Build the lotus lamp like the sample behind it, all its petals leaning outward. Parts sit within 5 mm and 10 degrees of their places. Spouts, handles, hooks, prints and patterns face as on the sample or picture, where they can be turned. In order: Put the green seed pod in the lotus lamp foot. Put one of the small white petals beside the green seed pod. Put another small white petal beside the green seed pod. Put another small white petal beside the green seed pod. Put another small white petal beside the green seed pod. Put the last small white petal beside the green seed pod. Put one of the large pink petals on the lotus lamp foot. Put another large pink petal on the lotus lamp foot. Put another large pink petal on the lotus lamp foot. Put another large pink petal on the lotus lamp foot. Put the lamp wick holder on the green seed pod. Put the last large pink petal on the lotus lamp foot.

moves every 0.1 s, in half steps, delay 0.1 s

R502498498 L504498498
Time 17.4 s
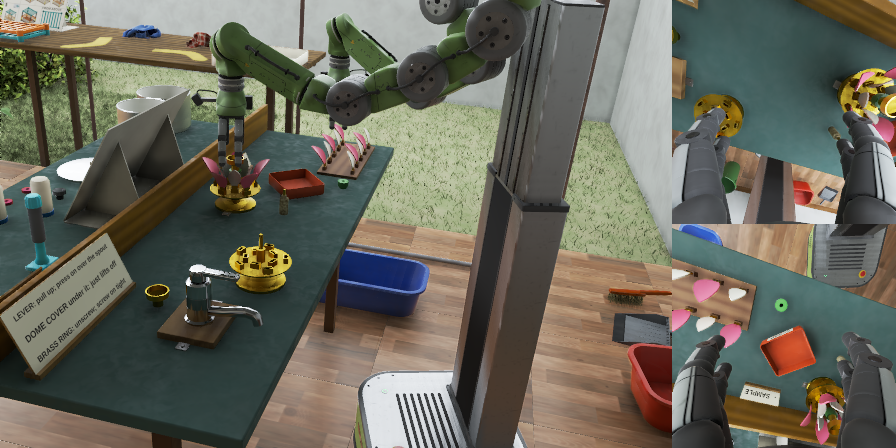C526 R514644723500600500508500400126t518426647i518574647m482574647r482426647e571607677 L451638625500600500491500600126t518574647i518426647m482426647r482574647e521596598

R500498504
R494496512496500500500
R481494524494500500500
R467488539494500498500e455472539 L502498498e498498500
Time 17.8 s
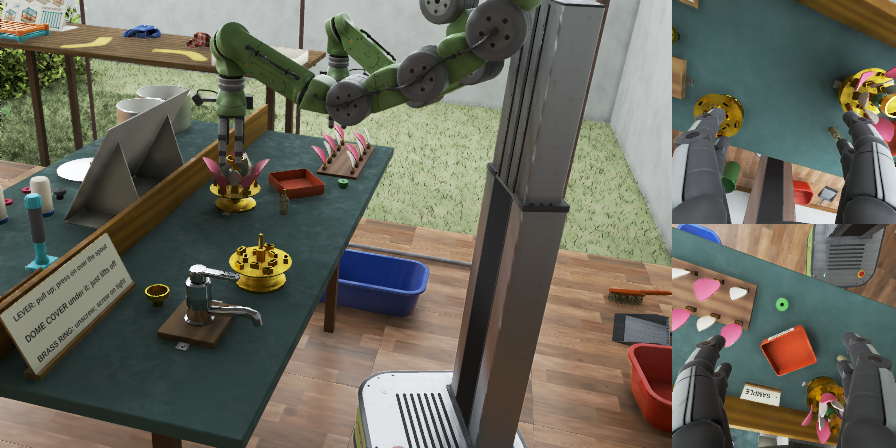C526 R513643724500600498508498400126t518426647i518574647m482574647r482426647e570607678 L451638625500600500491500600126t518574647i518426647m482426647r482574647e521596598

R451480549
R437466557
R431458552504500502500e435462553
R433454546506500504500e441458545 Le500496500
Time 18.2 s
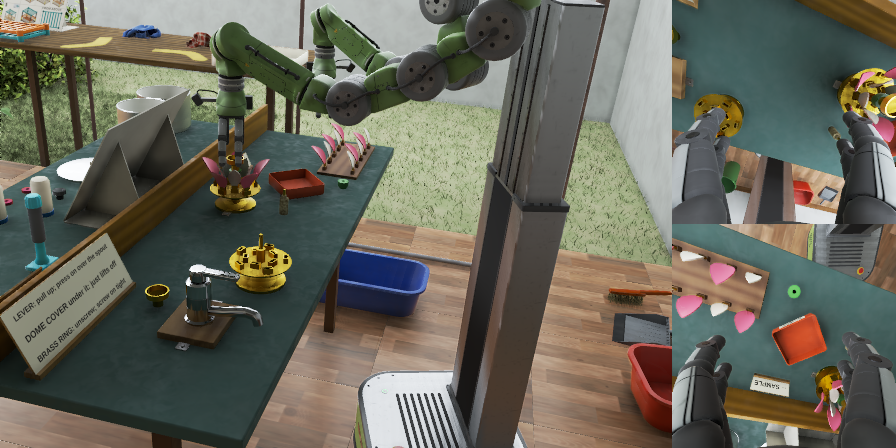C526 R502639735502600495508495400126t518426647i518574647m482574647r482426647e559600688 L451639625500600500491500600126t518574647i518426647m482426647r482574647e521596598

R443456533506500504500e451460533 Le498500500
R455458523506500504500e459468525
R470466511
R482476506504500502500
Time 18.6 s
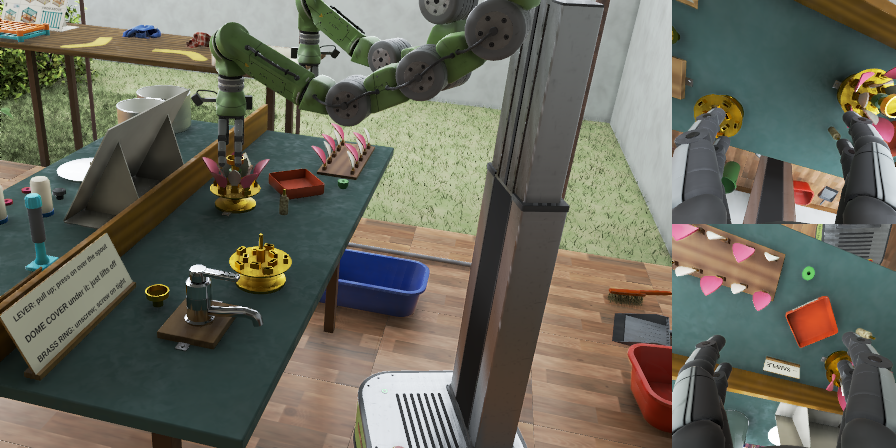C526 R491631742500600499508499400126t518426647i518574647m482574647r482426647e549592695 L451638625500600500491500600126t518574647i518426647m482426647r482574647e521596598

R492486502
hold
hold
hold
hold
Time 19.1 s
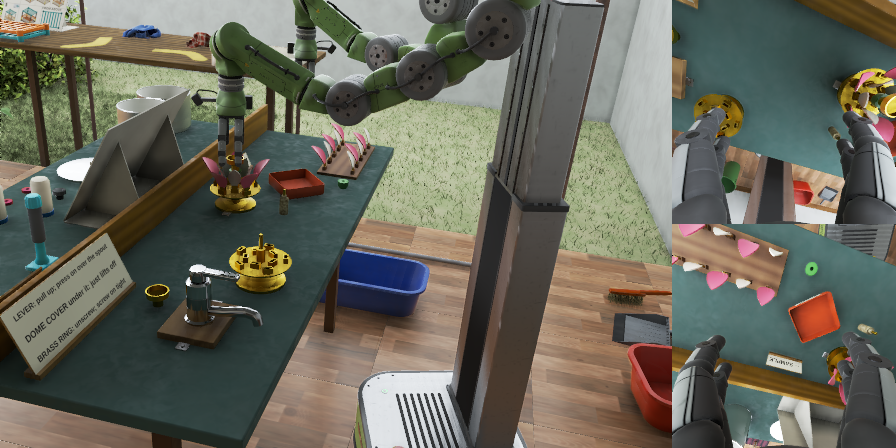C526 R489629743500600500508500400126t518426647i518574647m482574647r482426647e547590697 L451638625500600500491500600126t518574647i518426647m482426647r482574647e521596598

R504498496
R506496496
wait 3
R502498496 B501500500
B507501501
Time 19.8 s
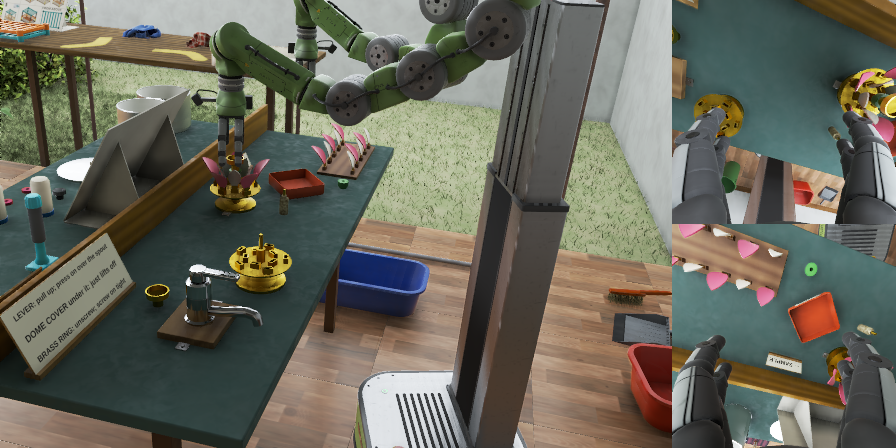C526 R490628743500600500508500400126t518426647i518574647m482574647r482426647e547590696 L451638625500600500491500600126t518574647i518426647m482426647r482574647e521596598

B518503502
B530506503
B538507503
B544508504
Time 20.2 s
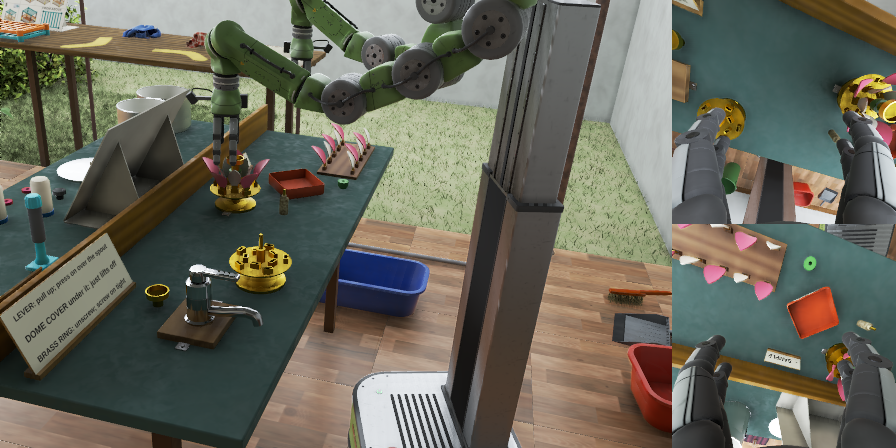C526 R484628741499600500508500400126t518426647i518574647m482574647r482426647e540590694 L446637623500600499491500600126t518574647i518426647m482426647r482574647e514596596

B546508504
B543508504
B536507503
B527505502
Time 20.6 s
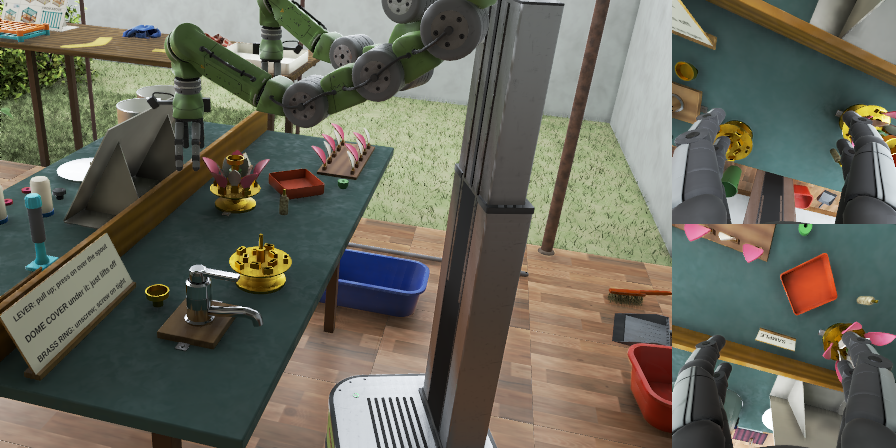C526 R462629734500600500510500400126t518426647i518574647m482574647r482426647e522590689 L426639615501600500490500599126t518574647i518426647m482426647r482574647e497596590

B515503501
hold
hold
hold
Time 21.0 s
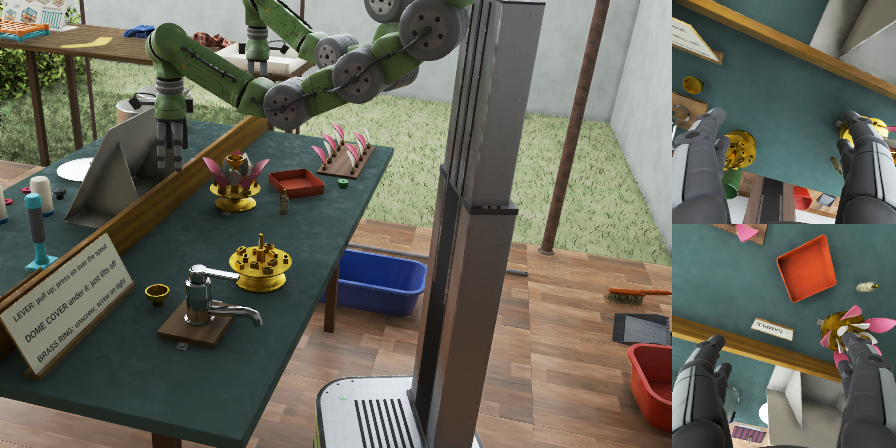C526 R455629731500600500510500401126t518426647i518574647m482574647r482426647e515590686 L419639613500600500489500599126t518574647i518426647m482426647r482574647e490596588

hold
hold
hold
hold
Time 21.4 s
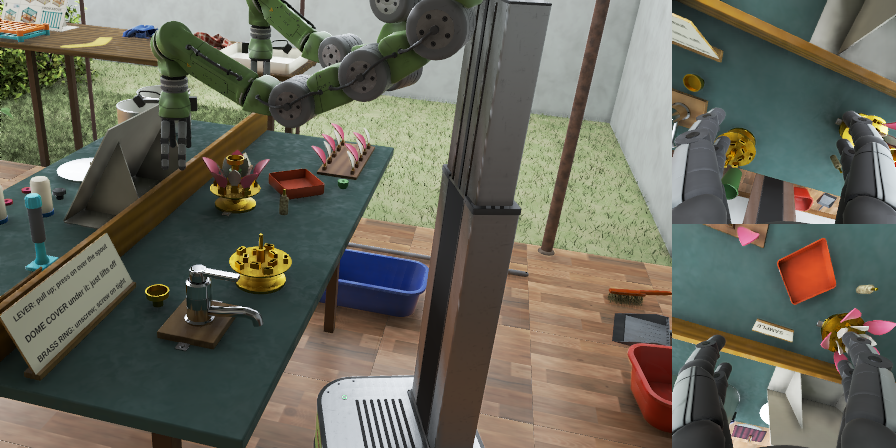C526 R457628732499600500510500400126t518426647i518574647m482574647r482426647e515590686 L421638613500600500489500599126t518574647i518426647m482426647r482574647e490596588

hold
hold
hold
R512504498t500503500i500498500m500498500r500502500 L508494488500496500500
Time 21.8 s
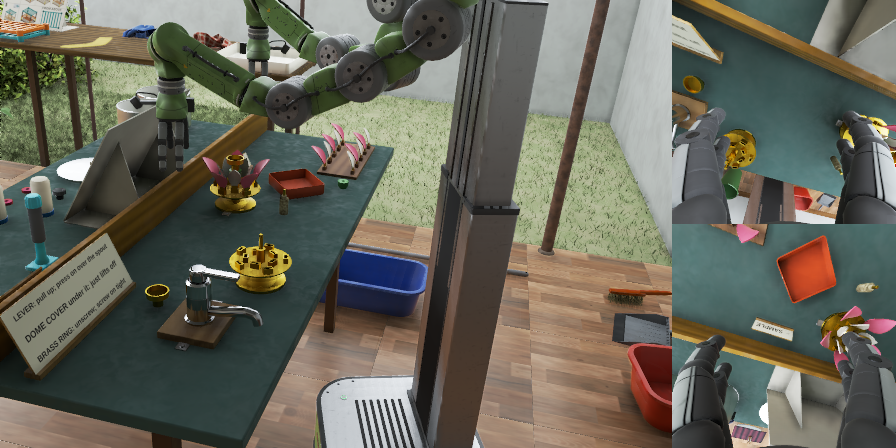C526 R456628732500600500510500401126t518426647i518574647m482574647r482426647e515590686 L420639613500600500489500599126t518574647i518426647m482426647r482574647e490596588

R522514498t500508500i500492500m500492500r500508500 L509494472500492500500
R542530499498500500500t500512500i500488500m500488500r500512500 L515490448502486502500
R558540499496500500500t500510500i500489500m500489500r500511500 L522486428502480502500
R566544499494500500500t500508500i500489500m500489500r500511500 L526484423502478502500
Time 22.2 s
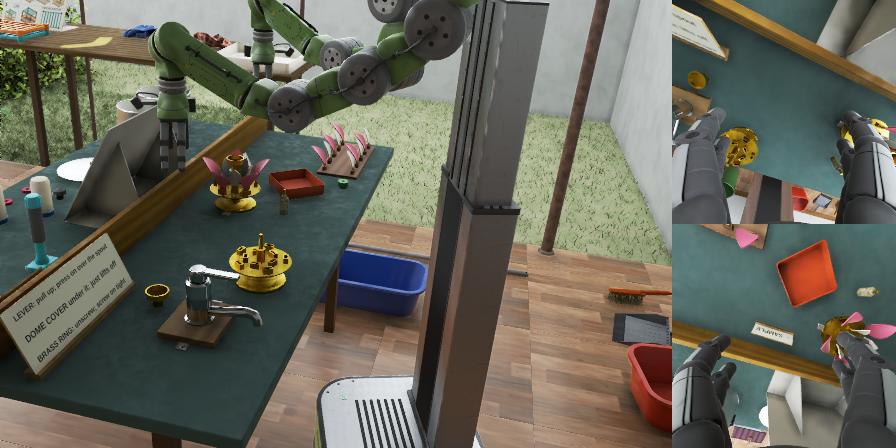C526 R460632732500600499510499401115t518434647i518566647m482566647r482434647e518592685 L421637608500600500484500599126t518574647i518426647m482426647r482574647e491599585

R564540501t500505500i500489500m500489500r500511500 L524484427500478500500
R562540501496502500500t500505500i500489500m500489500r500511500 L524486431500478500500
R570548502494502500500t500506500i500489500m500489500r500511500 L528484421500474500500
R586558502494500500500t500507500i500489500m500489500r500511500 L532482405500470502500
